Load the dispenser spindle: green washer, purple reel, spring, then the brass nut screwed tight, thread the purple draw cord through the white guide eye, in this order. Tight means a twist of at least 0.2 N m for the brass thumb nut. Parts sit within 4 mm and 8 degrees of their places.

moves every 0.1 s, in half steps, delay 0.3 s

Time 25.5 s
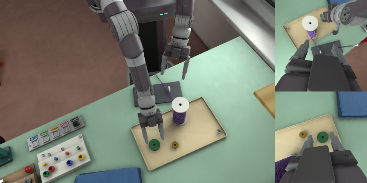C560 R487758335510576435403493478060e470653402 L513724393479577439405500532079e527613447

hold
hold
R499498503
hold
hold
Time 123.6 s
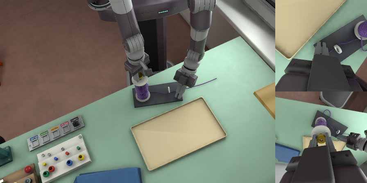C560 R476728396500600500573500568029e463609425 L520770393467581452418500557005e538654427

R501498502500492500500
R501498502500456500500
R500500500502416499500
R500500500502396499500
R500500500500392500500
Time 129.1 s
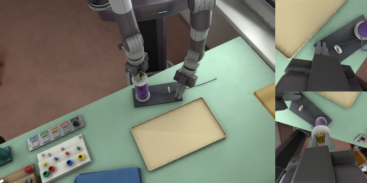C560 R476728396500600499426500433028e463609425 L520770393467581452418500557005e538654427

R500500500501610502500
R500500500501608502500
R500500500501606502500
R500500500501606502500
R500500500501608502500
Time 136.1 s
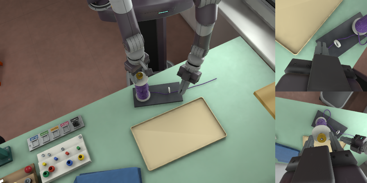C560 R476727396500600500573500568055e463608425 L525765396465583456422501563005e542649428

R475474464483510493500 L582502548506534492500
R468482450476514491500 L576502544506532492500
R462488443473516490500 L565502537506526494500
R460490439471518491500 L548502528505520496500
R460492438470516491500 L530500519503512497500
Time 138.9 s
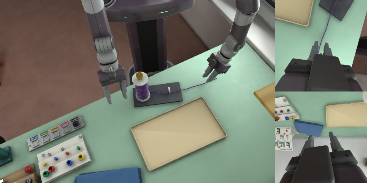C560 R455714362507584446591517538055e446605426 L555765413458588479455500589022e574645431

L499528503499508498500
L501524502
L501516502500502500500
L499508503
hold
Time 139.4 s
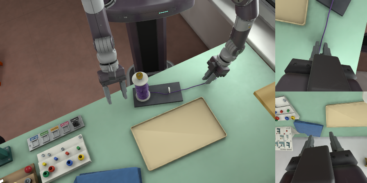C560 R455715362507584446591517538055e446605426 L555771413456588482462500593016e575651430

R498500501 L498506501500500500497
hold
L498506501499500498497
hold
L498506501500500500497
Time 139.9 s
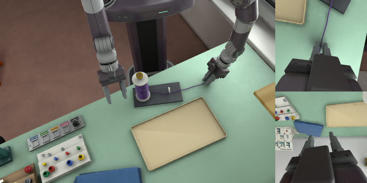C560 R455715363507584446591517539055e446605426 L555773413456588483463500593014e576653429

hold
L499506498500500500497
hold
hold
hold
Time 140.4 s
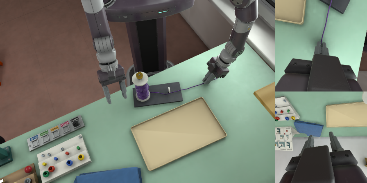C560 R455715363507584446591517538055e446605426 L555773413456588483463500593001e575653429

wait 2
L497502499
L496500501
L496494501
L496484501
L491472499
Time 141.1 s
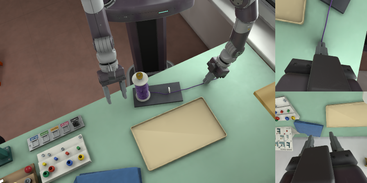C560 R455715363507584446591517538055e446605426 L555773413456588483463500593001e575653429

L485466492
L470468481500504500500
L456474469500506500500e453478480
L442484459499506498500
L435488452499506498500
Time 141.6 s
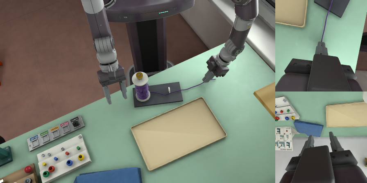C560 R455715362507584446591517538055e446605426 L554768412456588483463500593001e574648429

L433490451500506500500
L433492451500506500500
L433492451500506500500
L433490451500508500500
L433492451498508501500
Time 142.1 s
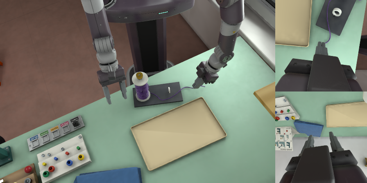C560 R455715362507584446591517538055e446605427 L539764401457589486468500595001e558644421

L432492449497506499500
L433490453499506498500
L433490457499506498500
L430492469501508497500
L428492482501510496500
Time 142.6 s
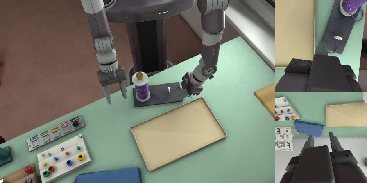C560 R455715362507584446591517538055e446605427 L521762387457590489475500597001e542644413

L427492497501510491500
L429492514501512489500
L440490529501510489500
L456490538501508489500
L476492548502504489500
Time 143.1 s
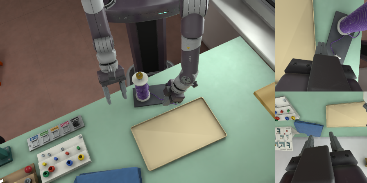C560 R455715362507584446591517538055e446605427 L502761379461592493483500598001e526643410

L494492557502502489500
L503492558501502491500
L506492555501500491500
L505494540
L503496527501500496500
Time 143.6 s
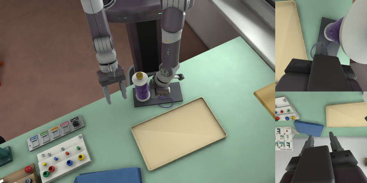C560 R454715362507584446591517539055e446605427 L492758390471596497489500599001e514637414

hold
hold
L501500504
hold
L501498502
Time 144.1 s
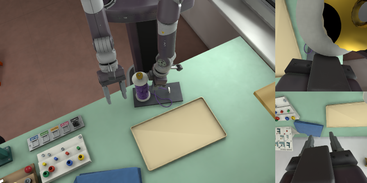C560 R455715362507584446591517538055e446605427 L492757399476597497489500599001e512634419

hold
hold
hold
hold
hold
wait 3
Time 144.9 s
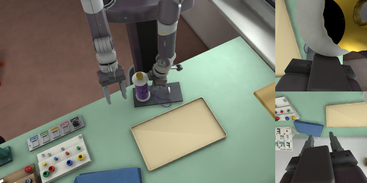C560 R455715362507584446591517538055e446605427 L492757399476597497489500599001e512634419

hold
hold
hold
L503498503
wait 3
L501506502
L503512501
L504516501
L506516500
L509512501
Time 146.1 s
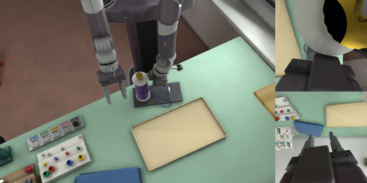C560 R455715362507584446591517538055e446605427 L493758399476597497489500599001e512635419

L512506504
L516502503
L518500502
L516504503
L516508503
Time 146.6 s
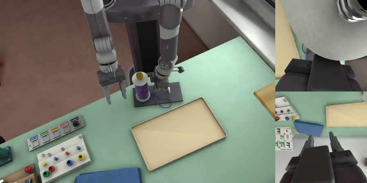C560 R455715362507584446591517538055e446605427 L495762399476597497489500599001e514638418

L516510503
L518512502
L518512502
L516512505
L516512503
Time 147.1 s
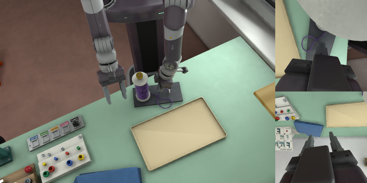C560 R455715362507584446591517538055e446605427 L499764399476597497489500599001e516640418

L515512501
L511510502
L507506502
L505502503
hold
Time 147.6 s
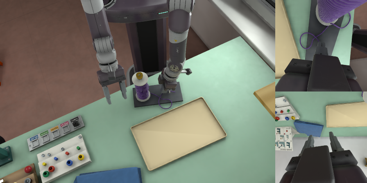C560 R455715362507584446591517538055e446605427 L503767399476597497489500599001e520643417

hold
hold
hold
hold
hold
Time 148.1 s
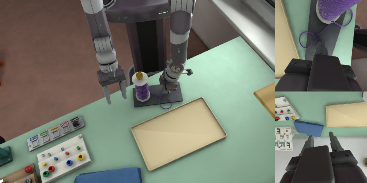C560 R454715362507584446591517538055e446605427 L504768400476597497489500599001e520644417

hold
L501498502500500500517
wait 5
L501498502500500500530
hold
hold
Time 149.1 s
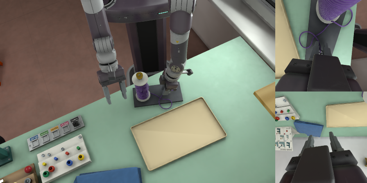C560 R455715362507584446591517538055e446605427 L504768400476597497489500599018e520644417

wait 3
L505498503
L514498504
L523498505
L533500504
L537502504
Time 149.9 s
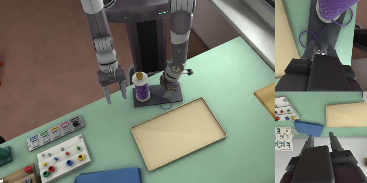C560 R455715362507584446591517538055e446605427 L505768400476597497489500599048e521644417

Re499500498 L535504505e528508507
L527506506e522506507
L518506504
L510504503
L503500501
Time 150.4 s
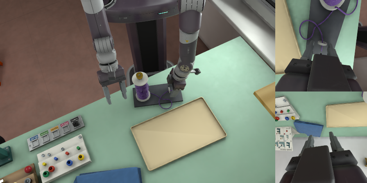C560 R455715362507584446591517539055e446605427 L514769401476597497489500599048e529645418

hold
L499498503498500501497
L501498502498500501496
L501498502500500500500
L501500502500500500497
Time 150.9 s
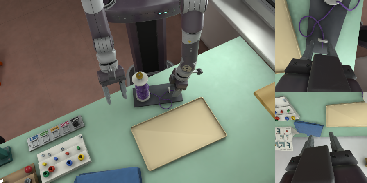C560 R455715362507584446591517538055e446605427 L515770401476597497489500599048e529646418

L499500503500500500500
L501498502500500500497
L501498502
L501498502500500500497
hold
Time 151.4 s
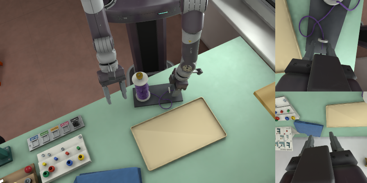C560 R455715362507584446591517538055e446605427 L515770401476597497489500599038e530646418

L498498501500500500497
hold
L501498502500500500497
hold
L501498502500500500497
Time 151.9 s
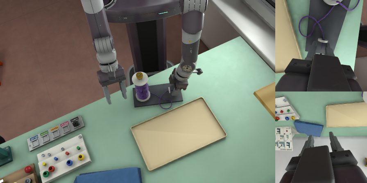C560 R455715362507584446591517538055e446605427 L515770401476597497489500599032e529646418

hold
L501500502500500500497
hold
L499498503498500501497
L499498503
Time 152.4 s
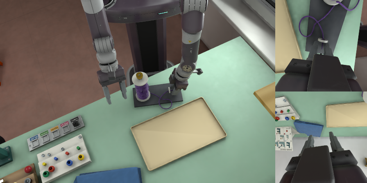C560 R455715362507584446591517538055e446605427 L515770401476597498489500599023e529646417

L501498502500500500497
hold
L501498502500500500497
L500498500
L500498500500500500497
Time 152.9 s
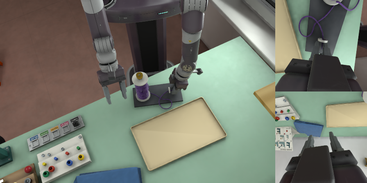C560 R455715362507584446591517538055e446605427 L515770401476597497489500599017e530646418

hold
L499500503500500500497
hold
L501498502500500500497
hold
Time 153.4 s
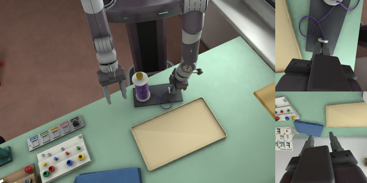C560 R455715362507584446591517538055e446605427 L515770401476597497489500599005e530646418

hold
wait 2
L505498503500500500508
L512496504
L523492507498498501508
L537490511497494503500
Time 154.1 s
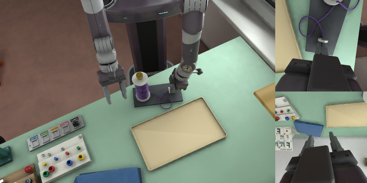C560 R455715362507584446591517538055e446605427 L515770401476597498489500599002e530646417

L552494516496486508500
L565496522496480512500
L573498528495474516500
L576500531496472518500
L576502531493470517500
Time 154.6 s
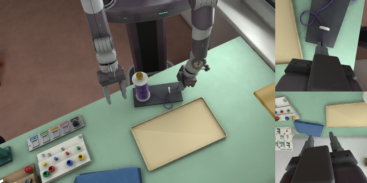C560 R455715362508584446591517539055e446605427 L525769404472596493482501598003e538645421

L574502532495472516500
L571504529496474514500
L564508527496480512500
L552514523498488507500
Re499500498 L540516518499494503500e533522523
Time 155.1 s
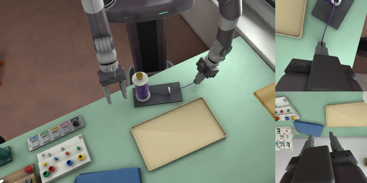C560 R455715362507584446591517539055e446605427 L545769412459589479457501590003e561648431

L525512511500498500500
L513508508
L508504504
hold
hold
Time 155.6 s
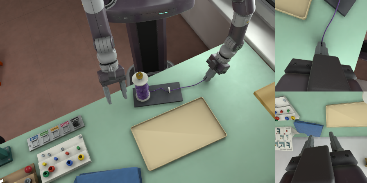C560 R455715362507584446591517539055e446605427 L556772416457586474449500586003e574654439

hold
L498500501500500500528
hold
hold
hold
L499498503499500498519
